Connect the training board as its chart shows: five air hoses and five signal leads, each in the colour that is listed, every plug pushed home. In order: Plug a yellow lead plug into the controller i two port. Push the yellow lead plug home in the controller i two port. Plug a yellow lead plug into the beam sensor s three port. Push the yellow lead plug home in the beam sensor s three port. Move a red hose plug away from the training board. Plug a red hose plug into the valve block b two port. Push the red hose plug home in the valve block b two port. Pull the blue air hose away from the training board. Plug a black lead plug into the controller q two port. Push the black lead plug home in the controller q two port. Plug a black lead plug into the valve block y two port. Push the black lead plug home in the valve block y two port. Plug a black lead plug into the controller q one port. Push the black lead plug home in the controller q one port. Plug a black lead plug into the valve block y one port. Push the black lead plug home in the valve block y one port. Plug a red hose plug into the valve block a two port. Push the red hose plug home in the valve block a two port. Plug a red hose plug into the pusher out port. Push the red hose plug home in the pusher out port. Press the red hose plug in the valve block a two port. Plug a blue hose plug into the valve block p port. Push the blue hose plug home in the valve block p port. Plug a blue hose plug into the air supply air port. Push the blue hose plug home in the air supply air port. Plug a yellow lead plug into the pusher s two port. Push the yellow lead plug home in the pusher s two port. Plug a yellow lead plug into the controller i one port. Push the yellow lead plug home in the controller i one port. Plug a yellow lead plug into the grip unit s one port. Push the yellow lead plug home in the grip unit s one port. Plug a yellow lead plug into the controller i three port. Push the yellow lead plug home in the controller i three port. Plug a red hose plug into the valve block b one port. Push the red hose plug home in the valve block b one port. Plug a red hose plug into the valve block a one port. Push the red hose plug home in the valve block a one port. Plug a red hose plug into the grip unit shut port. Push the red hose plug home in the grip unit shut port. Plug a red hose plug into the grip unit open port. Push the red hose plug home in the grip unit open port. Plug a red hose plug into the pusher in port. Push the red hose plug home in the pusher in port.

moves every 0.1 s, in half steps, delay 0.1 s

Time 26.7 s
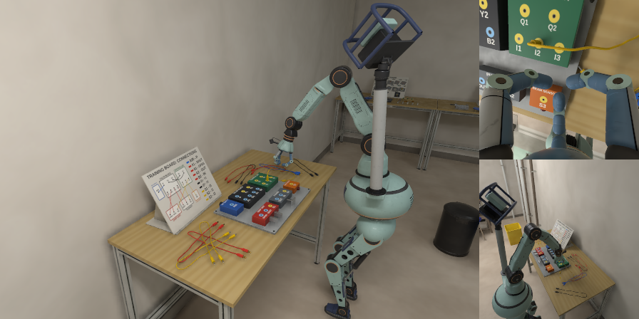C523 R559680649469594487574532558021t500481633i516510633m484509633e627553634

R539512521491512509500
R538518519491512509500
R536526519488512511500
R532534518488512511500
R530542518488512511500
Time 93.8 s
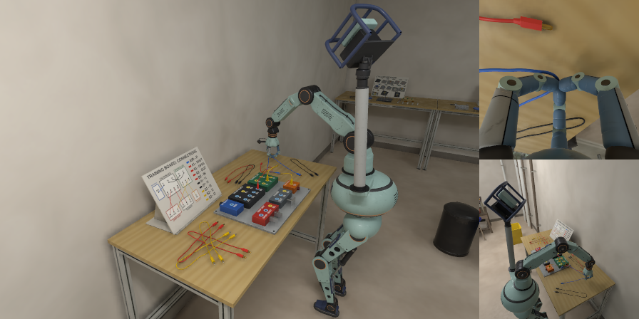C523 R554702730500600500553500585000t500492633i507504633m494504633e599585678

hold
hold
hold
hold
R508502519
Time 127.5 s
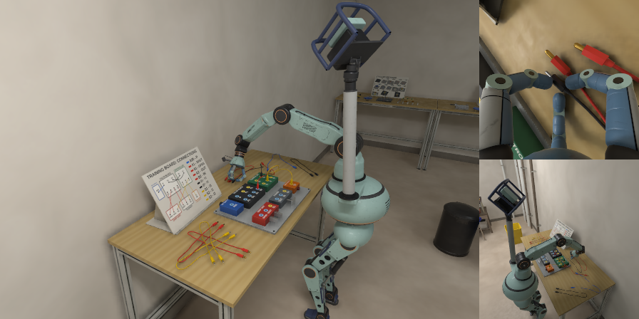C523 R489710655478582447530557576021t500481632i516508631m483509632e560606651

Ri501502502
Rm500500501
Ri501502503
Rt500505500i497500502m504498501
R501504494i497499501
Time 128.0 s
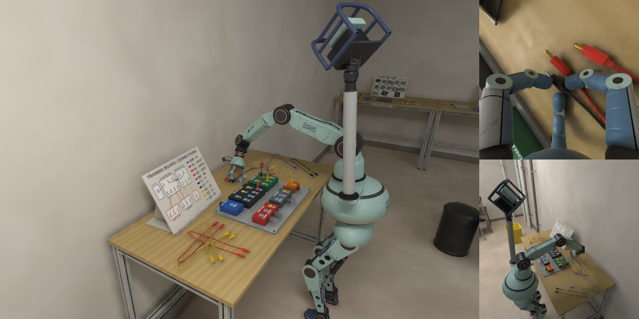C523 R489710655478582447530557576020t500482632i515508632m484509633e560606651

R499504494i496499501m505498500
Ri498500500m502499499
R500504498t500501499i498499499m504498498
R500506498t500504498i495498497m506497496
Rt500505497i493497496m508496495
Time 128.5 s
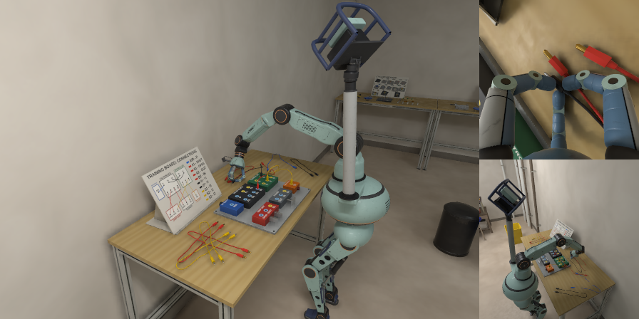C523 R489710654478582447530557576011t500487631i513506632m487506632e560606650

Rt500504498
hold
hold
R500500500
R500492500
R500480500
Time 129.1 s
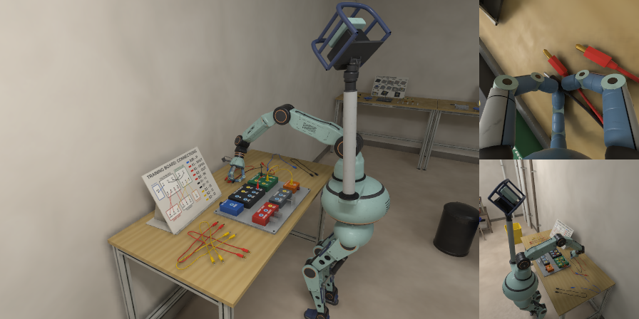C523 R489710654478582447530557576009t500490629i512505632m487506633e560606650

R502464500t500502500i492498496m508497495
R502452500
R500448500
R500454500
R500466500
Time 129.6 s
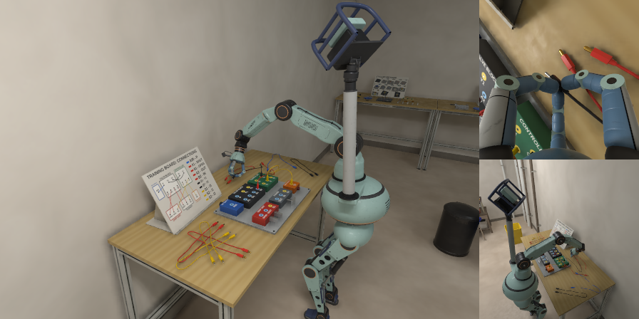C523 R489701654478582447530557576008t500491630i512505632m487506633e562599649

R500478500
hold
hold
hold
hold
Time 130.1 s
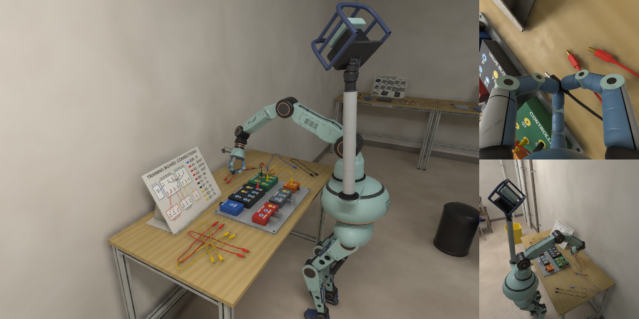C523 R489696654478582447531557576008t500491630i512505632m487506633e563596648

hold
hold
R500474498504500497500
R501448496511500495500i492497494m509496494
R504438486521500493500
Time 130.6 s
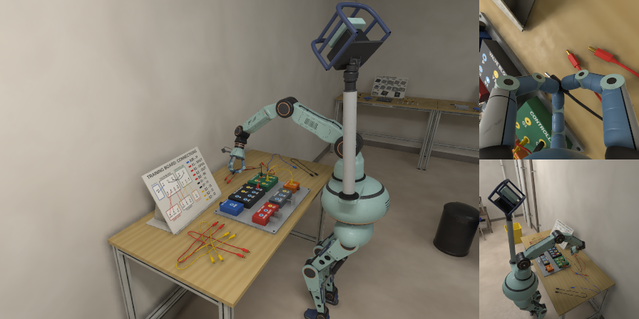C523 R489692654479583449531555577008t500491630i512505632m487506633e564591646

R509444477530500490500
R514452470534502488500
R517462464536502487500
R517472460536500487500
R518480456536500487500
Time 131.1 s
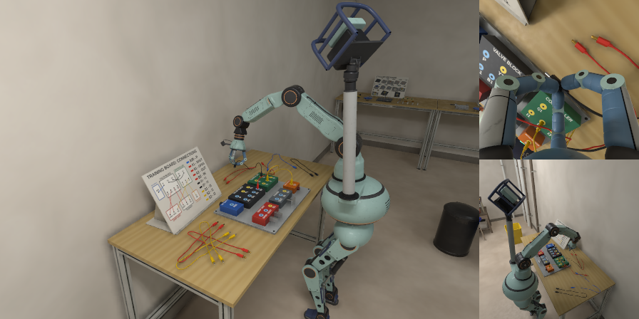C523 R492679648487596475536528589008t500491630i513505632m488506633e569574631

R520490456536502487500
R520494454538502487500
R520496454538500487500
R520498454536500487500
R520502454536502487500
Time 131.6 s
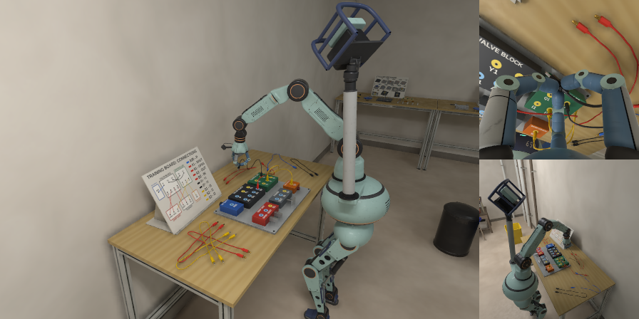C523 R498677637498600509538492592008t500491630i513505632m488506633e570567617

R520502454538502487500
R520500454536502487500
R522502457536502487500
R520502458538502487500
R518504458538502487500i491499495
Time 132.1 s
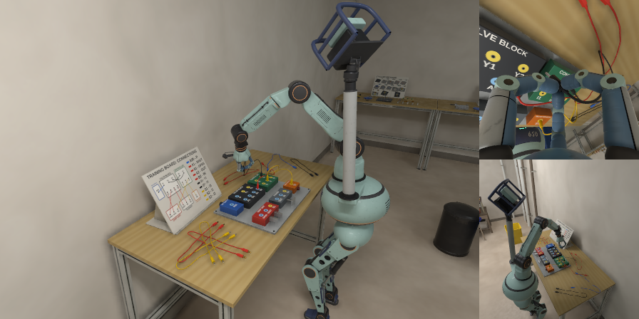C523 R504677626510590541537458583008t500491630i513504632m488506633e567569603

R517514460536502487500
R517522466534502486500
R511520477526500489500
R506522487517500494500
R505540491517500494500
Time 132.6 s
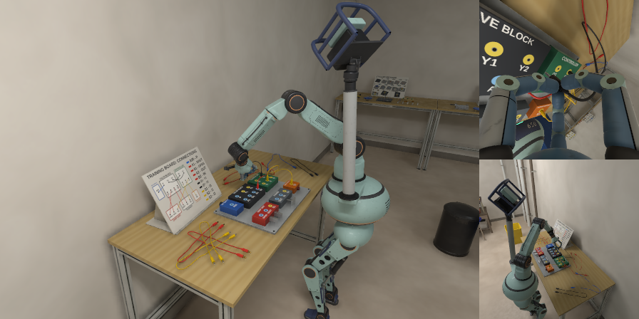C523 R508681618519573565532432566008t500491630i513505632m488506633e559578592

R505556493517500494500
R501540496511500495500
R500516498504500499500
hold
R502500500
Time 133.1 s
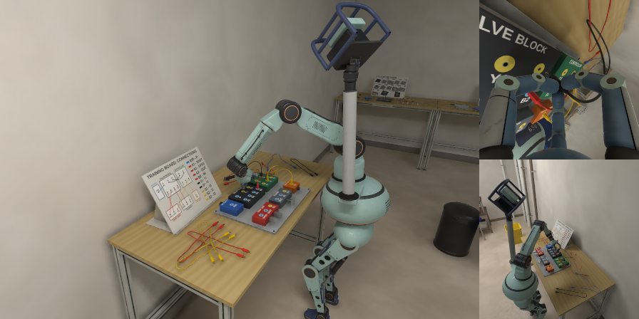C523 R509689617522566572530425559008t500491630i513505632m488506633e554586589

hold
hold
R502504498500500502500
R504508499499500504500
R502510498497500504500
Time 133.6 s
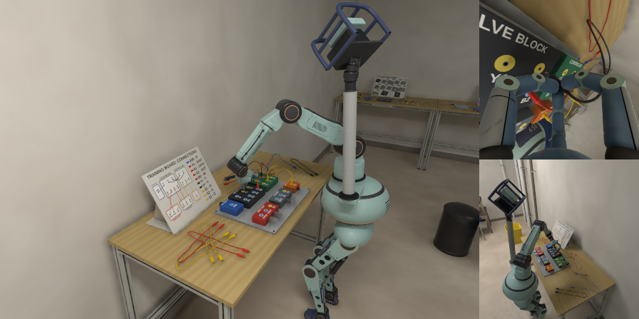C523 R509690616521566572531426559008t500491630i513505632m488506633e555586589

R502512500497500504500
R502510500
R500508500
R500508500
R500508500
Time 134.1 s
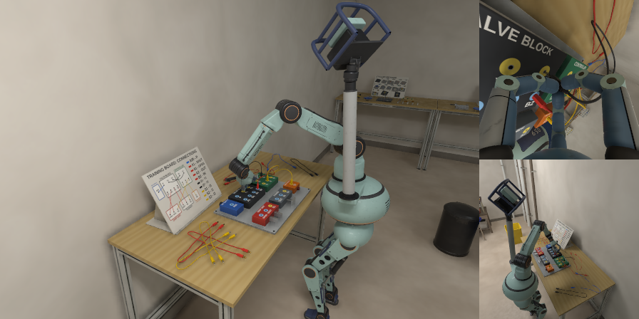C523 R510692616520567571533427560008t500491630i513505632m488506633e554587589

hold
Rm508496494
hold
hold
R500500500490500503500t500504498i487497492m512494491
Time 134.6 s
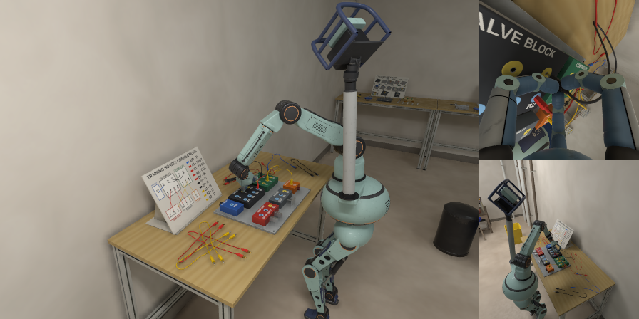C523 R510693616520567571532427560008t500491630i512505632m487506633e554587589

R500500500479500507500t500507496i483494488m516492487
R500500500473500508500t500507495i483494487m517492486
R500500500475500507500t500505496
R500504500483502504500t500503498m516492487
R498510498t500502500i484495488m516492488
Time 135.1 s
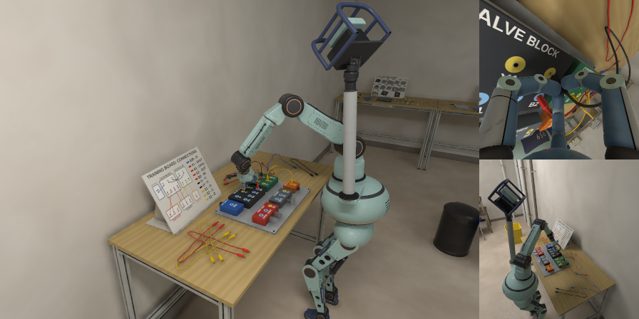C523 R510693616516581557536442573006t500494627i512505632m487506633e558580594

R500512498
R500510500m516492487
Rt500501501
hold
R500506500
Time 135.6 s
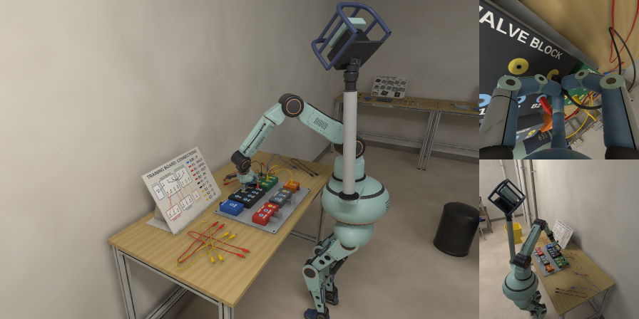C523 R510695616516581556537442573006t500494627i512505633m487506633e558581594

hold
Rt500500501i487496491m512494491
Ri495499497m505498497
R500504502t500499500i501500500m499500500
R500502502496500501500t500497500i503501500m497502500
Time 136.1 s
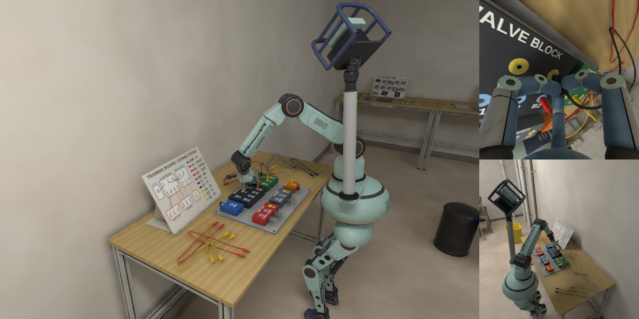C523 R510695616516581556537442573006t500494627i512505633m487506633e558581594

R500500502490500503500t500494500i505502500m495503500
R501498504477500507500t500491503i505504500m495504500
R503500504464500509500t500492504i502503500m498502500
R503498506458500511500t500494504
R501498506456500512500t500496503i499501500
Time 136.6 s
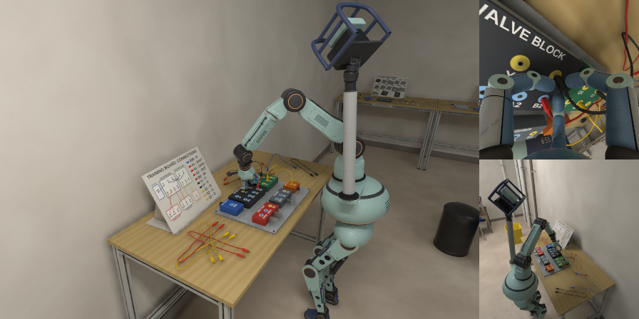C523 R510695616510593535539464584021t500484631i517509633m483509633e562574602

R501498506456500512500m501500500
R503500506458500513500
R503500504464500509500
R501500504473500506500
R500500502485500504500m500501500
